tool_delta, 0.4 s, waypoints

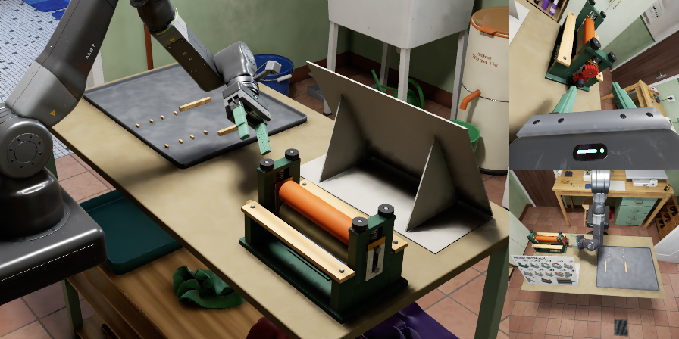R -8 730 1330, 18 41 -90, -55 -72 -43, 66. Base. Camera 890, -1 51 86, 100 1 0

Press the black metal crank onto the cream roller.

done
